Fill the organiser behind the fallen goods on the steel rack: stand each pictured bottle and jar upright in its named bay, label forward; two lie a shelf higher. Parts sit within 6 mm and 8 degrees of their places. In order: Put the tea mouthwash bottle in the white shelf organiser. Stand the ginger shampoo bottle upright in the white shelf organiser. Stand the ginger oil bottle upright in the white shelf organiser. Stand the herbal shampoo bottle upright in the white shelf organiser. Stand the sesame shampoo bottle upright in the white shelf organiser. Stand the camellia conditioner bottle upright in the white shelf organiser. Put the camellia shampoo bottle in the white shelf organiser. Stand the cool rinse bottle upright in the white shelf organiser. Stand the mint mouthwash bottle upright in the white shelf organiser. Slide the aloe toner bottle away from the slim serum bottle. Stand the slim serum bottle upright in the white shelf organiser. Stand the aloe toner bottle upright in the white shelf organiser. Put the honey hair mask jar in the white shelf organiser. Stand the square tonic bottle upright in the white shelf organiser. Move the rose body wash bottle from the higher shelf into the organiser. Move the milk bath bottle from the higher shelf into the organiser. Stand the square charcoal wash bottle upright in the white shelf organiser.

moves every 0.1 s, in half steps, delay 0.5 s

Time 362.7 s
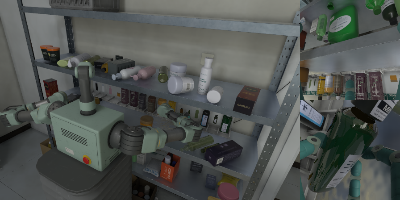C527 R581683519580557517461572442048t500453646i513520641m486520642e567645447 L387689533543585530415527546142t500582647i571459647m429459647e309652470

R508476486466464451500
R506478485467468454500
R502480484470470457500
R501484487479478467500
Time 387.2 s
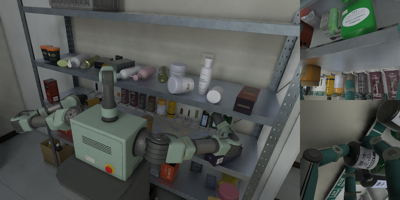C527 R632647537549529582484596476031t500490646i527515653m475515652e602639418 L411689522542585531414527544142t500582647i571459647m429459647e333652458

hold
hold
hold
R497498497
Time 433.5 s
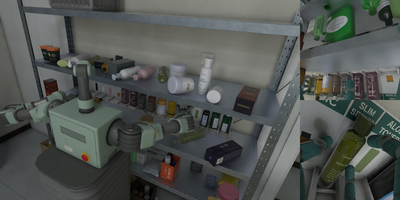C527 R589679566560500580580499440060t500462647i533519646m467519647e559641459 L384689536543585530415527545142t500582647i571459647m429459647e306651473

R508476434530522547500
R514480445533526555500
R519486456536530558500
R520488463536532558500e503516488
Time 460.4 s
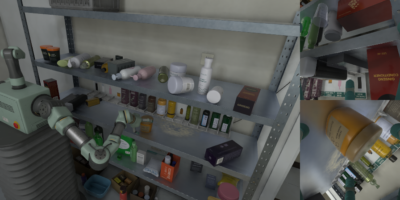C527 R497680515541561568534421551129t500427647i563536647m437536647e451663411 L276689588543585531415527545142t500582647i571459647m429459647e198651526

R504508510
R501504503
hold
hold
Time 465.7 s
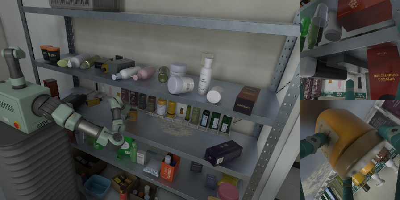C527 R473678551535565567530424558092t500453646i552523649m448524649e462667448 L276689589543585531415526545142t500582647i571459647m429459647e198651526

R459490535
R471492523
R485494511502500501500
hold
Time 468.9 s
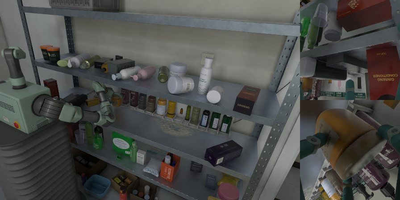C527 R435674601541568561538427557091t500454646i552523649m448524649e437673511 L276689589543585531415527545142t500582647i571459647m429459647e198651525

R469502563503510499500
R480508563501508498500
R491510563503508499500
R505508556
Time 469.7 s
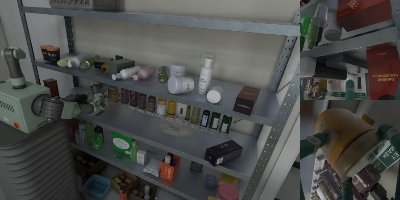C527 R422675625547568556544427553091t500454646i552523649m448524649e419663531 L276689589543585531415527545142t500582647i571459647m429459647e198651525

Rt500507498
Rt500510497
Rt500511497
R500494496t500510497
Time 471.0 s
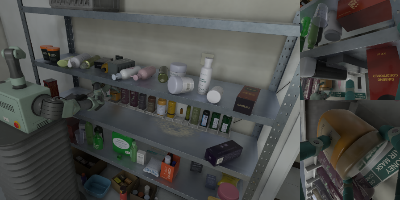C527 R425678635548569554545427552088t500460643i552525649m448525649e414655536 L276689589543585531415527545142t500582647i571459647m429459647e198651525

R500508494
R500508494
R500506496
R500504496
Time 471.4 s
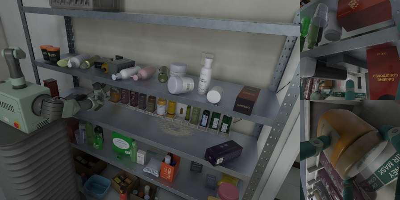C527 R425680635546571554546429554088t500460643i552525649m448525649e414656536 L276689589543585530415527545142t500582647i571459647m429459647e198651525

R500502496
hold
hold
R500494496
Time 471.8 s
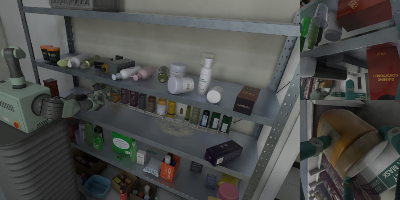C527 R425682634546571553546429554088t500460643i552525649m448525649e415656536 L276689589543585530415527545142t500582647i571459647m429459647e198651525

hold
hold
hold
hold
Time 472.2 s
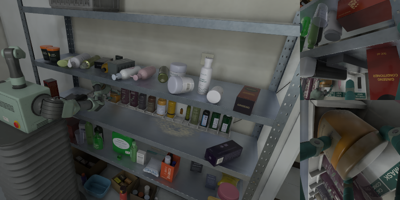C527 R425683635546570554546429553088t500461643i552526649m447526648e414657536 L276689589543585531415527545142t500582647i571459647m429459647e198651525

hold
Rt500484502i509505500m491505500
Rt500477501i512507499m488507499
Rt500472499i514508498m486508498
R502500496t500486500i511508497m491506498
Rt500495502i503504498m500502499
Rt500500503i498502499m505501499
Rt500497502i497500500m507501499
Rt500496501i498500500m504500500
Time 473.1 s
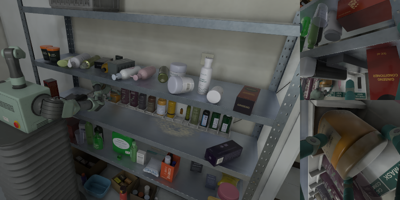C527 R425683635546570554546429553104t500449644i558530650m442529649e414656536 L276689589543585531415527545142t500582647i571459647m429459647e198651525

Rt500496501m501500500
hold
Rt500498500
Rt500499500
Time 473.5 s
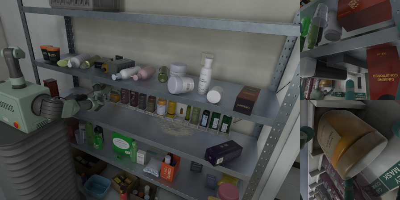C527 R425683635547570554546429553124t500435646i564536647m438534647e414657536 L276689589543585531415527545142t500582647i571459647m429459647e198651525

hold
R500496494
R499490493
R496482490
R489466480496496498500
R483454469493490495500
R479452461486478488500
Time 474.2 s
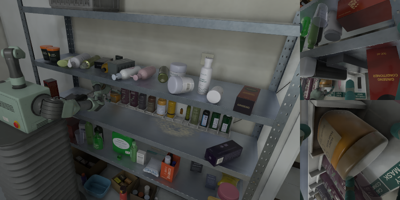C527 R425683635547570554546429553125t500429647i563536647m441534647e414657536 L276689589543585531415527545142t500582647i571459647m429459647e198651525

R484458456476464479500
R488472460468454472500
R493486465466446468500
R497498471464442466500
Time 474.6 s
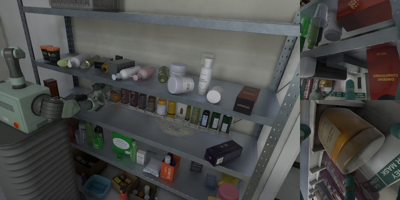C527 R424680633546571554545429555125t500429647i563536647m441534647e415657535 L276689589543585531415527545142t500582647i571459647m429459647e198651525

R500502474464440468500e532482490
R500504478466440468500e532478492
R498504480466440468500
R495506481467440469500
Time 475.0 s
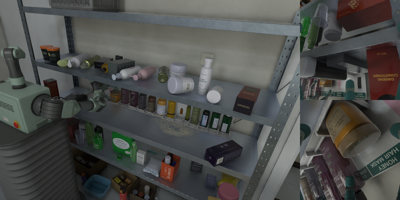C527 R421673625543573553516436575125t500429647i563536647m441534647e420657533 L276689588543585531415527545142t500582647i571459647m429459647e198651525

R494504482467438469500
R490506487469436470500
R487506490471436471500
R482506492474436470500
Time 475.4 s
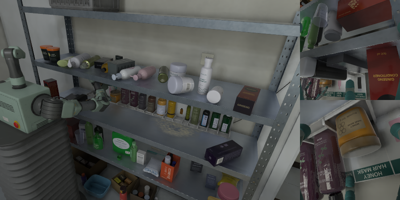C527 R420674622539576552479452585125t500429647i563536647m441534647e424655531 L276689589543585531415527545142t500582647i571459647m429459647e198651525

R474506494474434470500
R465506496475432472500
R459506500477432473500
R454504502478432474500
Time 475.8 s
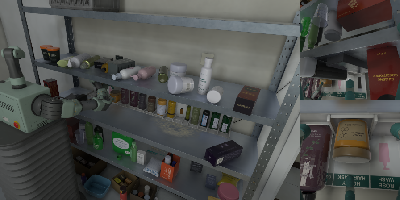C527 R419676620534579551439477576125t500429647i563536647m441534647e428652530 L276689589543585531415527545142t500582647i571459647m429459647e198651525

R450504505481432473500
R448502504483430473500
R446504504485430474500
R447504502487428475500
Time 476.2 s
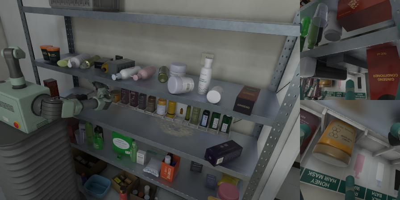C527 R412678620527582551409504542125t500429647i563536647m441534647e429649530 L276689589543585531415527545142t500582647i571459647m429459647e198651525

R447502502487428475500
R451502499488428476500
R451500497490428476500
R454502491492428477500
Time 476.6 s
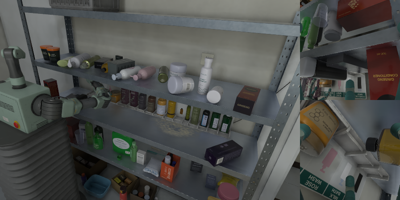C527 R404679621520584551402520504125t500429647i563536647m441534647e428648532 L276689589543585531415527545142t500582647i571459647m429459647e198651525

R454500485494426478500
R456500480495426476500
R457500473495426476500
R457500467495426476500
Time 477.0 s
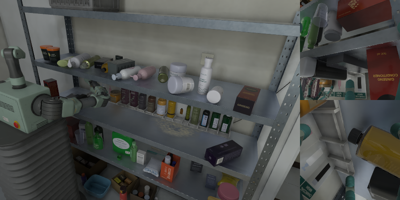C527 R394680622510586551415534460125t500429647i563536647m441534647e425647533 L276689589543585531415527545142t500582647i571459647m429459647e198651525

R462502462497428477500
R468504458496432479500
R474506459497438481500
R482504466497452486500
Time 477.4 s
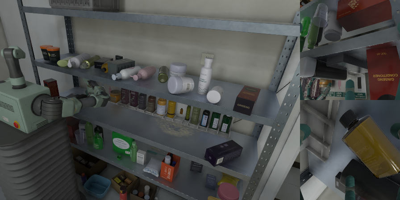C527 R386681620499587549447541426125t500429647i563536647m441534647e425646534 L276689589543585531415527545142t500582647i571459647m429459647e198651525

R488502476498468490500
R495500487498484495500
hold
hold
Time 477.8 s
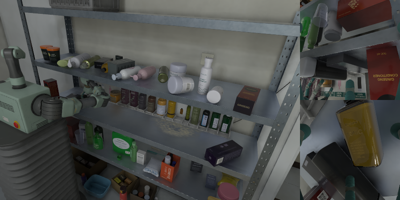C527 R378682613491589545490544411125t500429647i563536647m441534647e426647533 L276689589543585531415527545142t500582647i571459647m429459647e198651525

hold
R504498495501494498500t500505500i498499500m503498500
R506500490500486496500t500511500i491495500m504498500
R512504486496472490500i491495499m504498500
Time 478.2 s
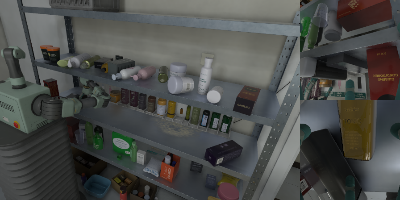C527 R376683610488590541509543410125t500429647i563536647m441534647e427647532 L276689589543585531415527545142t500582647i571459647m429459647e198651525

R518508484491458485500t500501500i492496499m504497500
R520508489486448481500t500498500m504498500
R517508496485448483500t500498500i498499500m503498500
R513506501486460486500t500502500
R508504501491474490500t500500499i498499500
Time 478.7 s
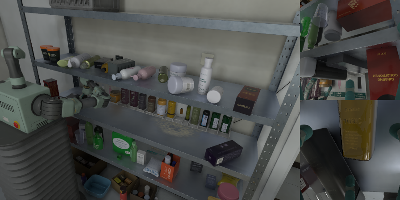C527 R376683609488590541513542410118t500434647i560534647m443533647e427647532 L276689589543585531415527545142t500582647i571459647m429459647e198651525

R504500500495486496500t500506500i492495500m509495500
Rt500502500i500500501m501500500
Ri502501500m499501500
hold
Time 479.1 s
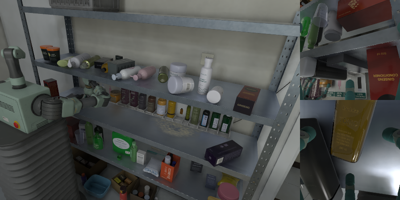C527 R379685607487594530542533416108t500436647i553530646m447531647e427645533 L276689589543585531415527545142t500582647i571459647m429459647e198651525

hold
R504498500501496498500
R509502504500492496500
R518508514492484492500
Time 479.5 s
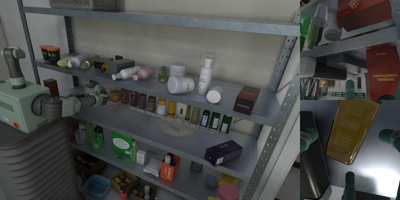C527 R380686608487596525554528420098t500440647i548528647m452528647e424644535 L276689589543585531415527545142t500582647i571459647m429459647e198651525

R524516525487478490500
R524522530482478490500
R521526528480484492500
R513520516485492494500
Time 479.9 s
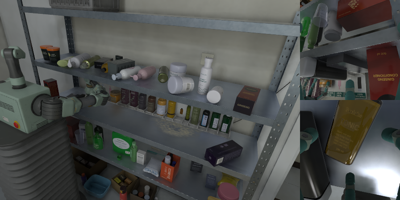C527 R380686608487596525554528421104t500440647i552530647m449530647e424644535 L276689589543585531415527545142t500582647i571459647m429459647e198651525

R508512508493496497500
R504504500
R504500495500500500500
hold
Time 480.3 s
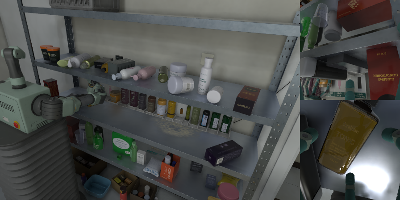C527 R384689612490598517564519426104t500440647i552530647m449530647e418643538 L276689589543585531415527545142t500582647i571459647m429459647e198651525

hold
hold
Rt500505500i496498500m503498500
Rt500513500i489494500m510494500
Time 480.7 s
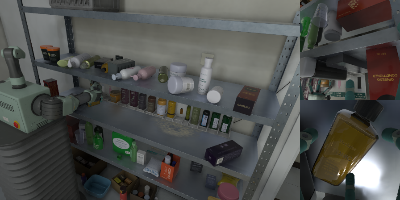C527 R386692615492599509568512427104t500440647i552530647m449530647e410641541 L276689589543585531415527545142t500582647i571459647m429459647e198651525

Rm510494500
Ri489494500m510494500
Rt500494500i495497500m505497500
Rt500505500i486491498m514491498
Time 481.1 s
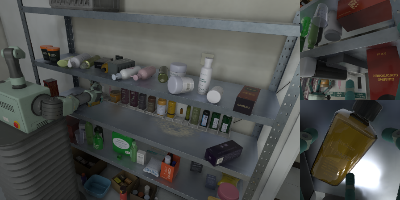C527 R386692615492599509568512427104t500440647i552530647m449530647e410641541 L276689589543585531415527545142t500582647i571459647m429459647e198651525

Rt500520497i472483491m529483491
Rt500537490i459476480m541476480
Rt500535490i466479482m534478482
Rt500538489i475479485m525479485
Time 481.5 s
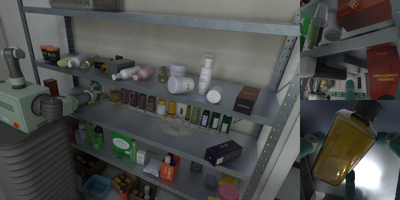C527 R386692615492599509567512427081t500450647i541524647m458525647e410641541 L276689589543585531415527545142t500582647i571459647m429459647e198651525

Rt500531492i490483494m510484494
Rt500524495i499488499m501488499
Rt500517498i506491502m494491502
Rt500513499i510493503m490493503
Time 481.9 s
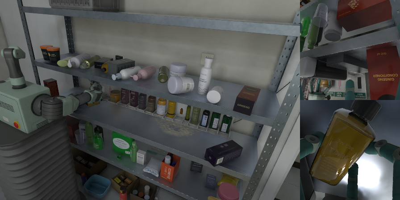C527 R386693615492599509567512427051t500451647i517519641m483519641e411641541 L276689589543585531415527545142t500582647i571459647m429459647e198651525

Rt500511499i512495503m488495503
Rt500509499i513496503m487496503
Rt500508499i513497502m487497502
R503496493t500507500i511497502m489497502
